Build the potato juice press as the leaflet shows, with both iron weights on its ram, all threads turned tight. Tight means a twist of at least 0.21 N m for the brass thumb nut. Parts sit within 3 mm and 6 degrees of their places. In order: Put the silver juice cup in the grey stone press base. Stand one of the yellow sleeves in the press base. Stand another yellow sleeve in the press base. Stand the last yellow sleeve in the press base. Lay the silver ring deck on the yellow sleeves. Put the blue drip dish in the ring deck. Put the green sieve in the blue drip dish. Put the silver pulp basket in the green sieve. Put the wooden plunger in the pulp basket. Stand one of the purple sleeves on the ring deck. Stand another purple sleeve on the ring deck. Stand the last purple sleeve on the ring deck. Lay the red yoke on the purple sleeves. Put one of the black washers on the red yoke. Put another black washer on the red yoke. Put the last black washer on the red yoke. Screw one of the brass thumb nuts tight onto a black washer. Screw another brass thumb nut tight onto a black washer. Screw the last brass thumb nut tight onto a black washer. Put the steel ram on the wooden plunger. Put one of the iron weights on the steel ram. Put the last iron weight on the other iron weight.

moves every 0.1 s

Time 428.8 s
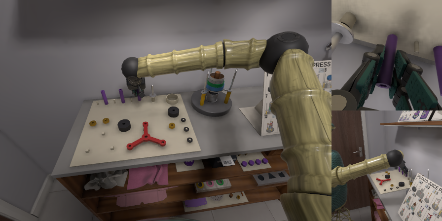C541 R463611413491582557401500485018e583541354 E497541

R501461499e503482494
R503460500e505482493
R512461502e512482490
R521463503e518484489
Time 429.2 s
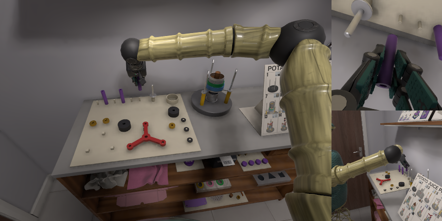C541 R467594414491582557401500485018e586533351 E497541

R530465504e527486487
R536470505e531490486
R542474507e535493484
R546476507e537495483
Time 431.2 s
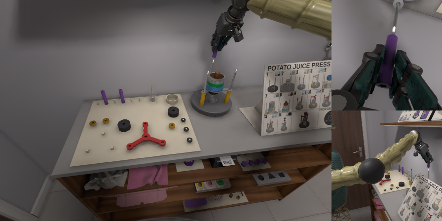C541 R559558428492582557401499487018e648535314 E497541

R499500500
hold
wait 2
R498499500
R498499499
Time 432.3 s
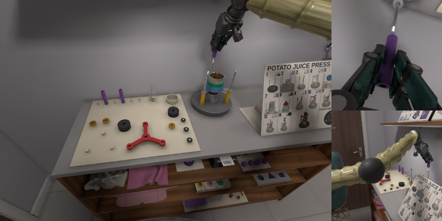C541 R558558428492582557401500487018e648535314 E497541

R500506500
R500509501
R500510501
R499512500
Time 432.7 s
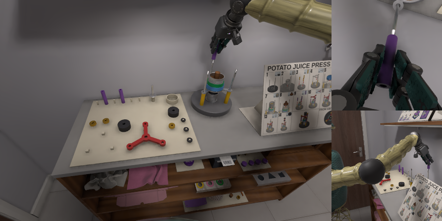C541 R559561428492582557401500487018e648536314 E497541

R499513499
R500518500
R500525500e504512501
R500531500e505515501
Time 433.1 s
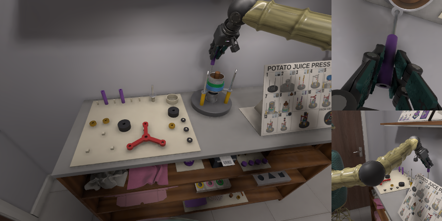C541 R559570428492582557401500487018e649539314 E497541

R500533500e504513501
R500532500e504513501
R500531500
R500526500
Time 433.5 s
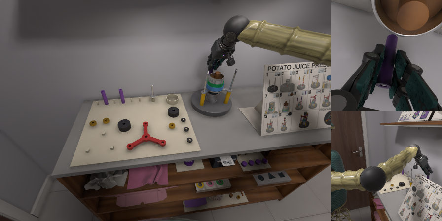C541 R559584428492582557401500487018e651544314 E497541

R500518500
R500510500
hold
hold
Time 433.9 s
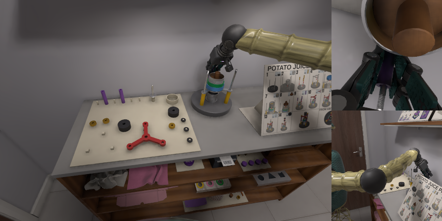C541 R559589428492582557401500487018e652546314 E497541

R500501500500500500518
hold
R499500500
hold
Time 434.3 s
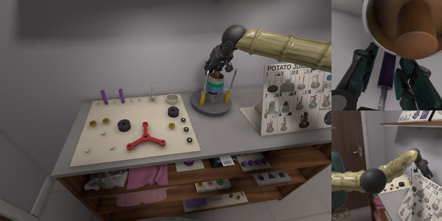C541 R559589428492582557401500487036e651546314 E497541

hold
hold
hold
R501488492
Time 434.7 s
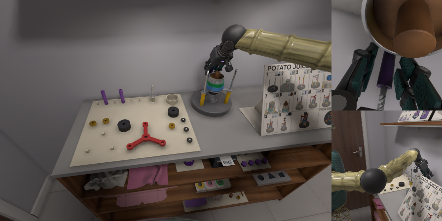C541 R559589428492582557401500487036e651546314 E497541

R502476483e506494490
R502467478e507492488
R502467479e506491488
R501469484e503490491
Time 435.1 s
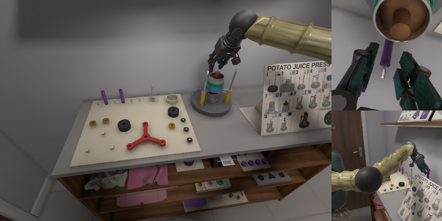C541 R560575419492582557401499487036e655542309 E497541

R499472490e499489496
R489481494e494490503
R477491496e489491510
R464501496e483491517
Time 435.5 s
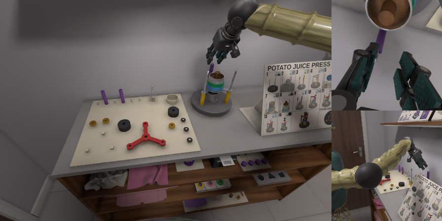C541 R553569417492582557401499487036e653539310 E497541

R454507494e477490522
R448512492e474490524
R447513492e472492525
R448513493e470493526
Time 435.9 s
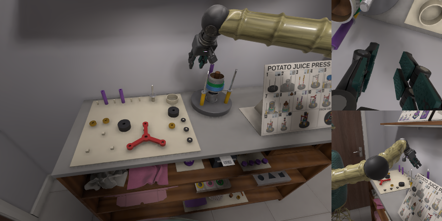C541 R532574414492582557401500487036e642534320 E497541

R448514493500499500500e468493526
R448513492e467493525
R447514492e465494525
R448514493e463494524
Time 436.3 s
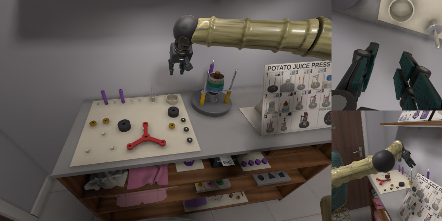C541 R509580410492582557401500487036e627531331 E497541

R448514493e461496524
R449513492e460498523
R449513492500499500500e459499522
R448514492e457499521
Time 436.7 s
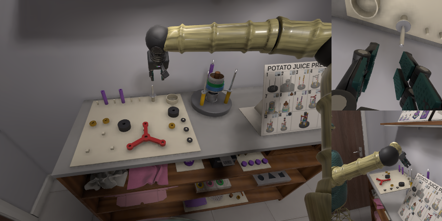C541 R487586407492582557401500486036e609530341 E497541

R448514493e455499519
R449514493e455500517
R449513492e454502516
R448514492e453503515
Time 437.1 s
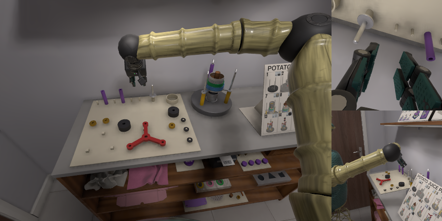C541 R464592404492582557401500486036e589530349 E497541

R448515493e452505514
R450518496501499500500e453507512
R455520499e457510510
R468522503e468513508
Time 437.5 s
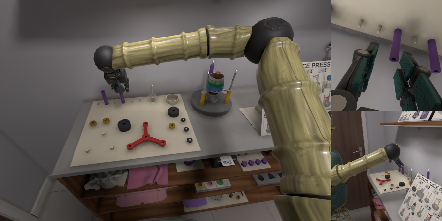C541 R444600402492582557401500485036e568533354 E497541

R481520507e481513506
R493512506
R498505502
hold
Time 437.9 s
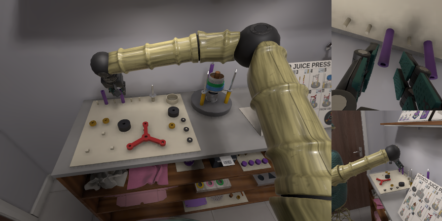C541 R441605404492582557401500485036e563536355 E497541

hold
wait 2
R501499500
hold
R501500500
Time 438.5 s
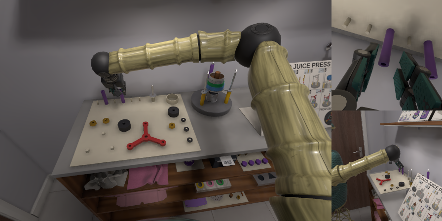C541 R441605404491582557401500485036e563536355 E497541

hold
hold
hold
R500507504
R501514508
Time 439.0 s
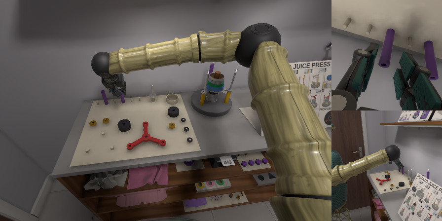C541 R441606405491582557401500485036e563537356 E497541

R500518510
R499517510e498513504
R499515509
R499513507
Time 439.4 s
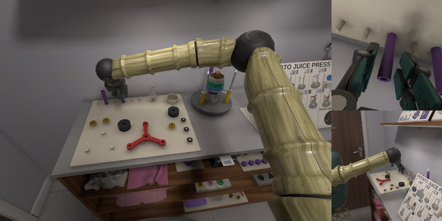C541 R441613409491582557401500485036e562541357 E497541

R499507504
hold
hold
R500499499500500500472
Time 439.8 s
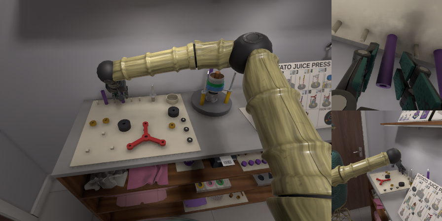C541 R441615410491582557401500485036e561542357 E497541

hold
hold
R500500500
hold
hold
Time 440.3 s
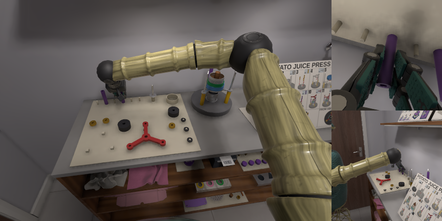C541 R441615410491582557401500485018e561542357 E497541

R500485500
R501470500e505487496
R508461498e511482494
R517463498e519482493
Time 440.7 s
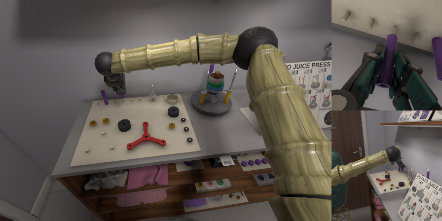C541 R442605410491582557401500485018e564537356 E497541

R527465497e528482491
R535468496e535485490
R541471495e541486488
R545474494e544487486
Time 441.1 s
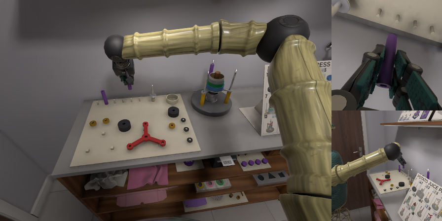C541 R456591408491581557401500485018e578530351 E497541

R548477494499501500500e546489484
R549477494e546491482
R550477494e546493481
R550477494e546494479
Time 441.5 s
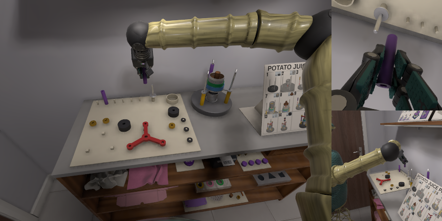C541 R477581406491582557401499486018e599526344 E497541

R550477494e545495477
R550477494e543497476
R550477494e542498475
R550477494500501499500e541499474
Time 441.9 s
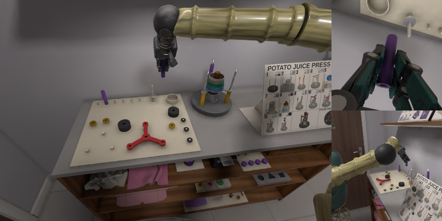C541 R499571404491582557401499486018e618525334 E497541

R550478494e539501473
R550478494e538503472
R550479494e538505471
R551481494499501500500e537506470
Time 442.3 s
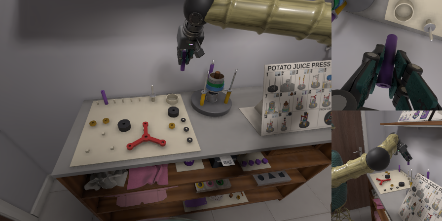C541 R521561401492582557401500486018e635526322 E497541

R552487494e536510470
R550493494e535513470
R542499495e528513475
R531501496e521511481
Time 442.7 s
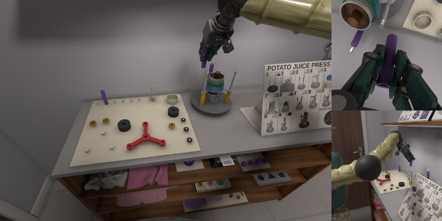C541 R542558399492582557401500487018e650532309 E497541

R516501498
R504500499
hold
hold
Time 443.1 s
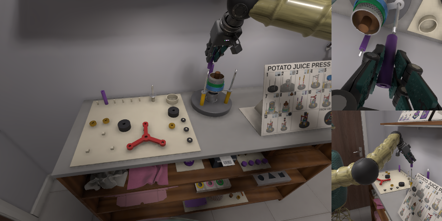C541 R546558398493582557401500487018e653533306 E497541

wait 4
R499499500
hold
hold
R499500499
R499502500
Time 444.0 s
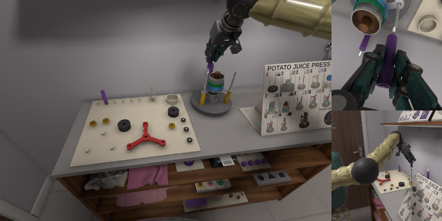C541 R546558398493582557401500487018e653533307 E497541

R498506501
R498509501
R499510500
R500511500
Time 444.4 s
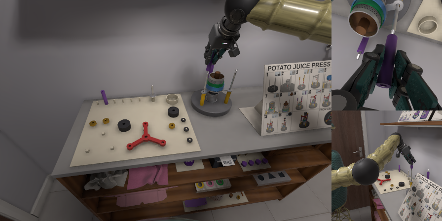C541 R546561398493582557401500487018e653534307 E497541

R500513500
R499519500
R499526500e504512502
R499531500e505515502
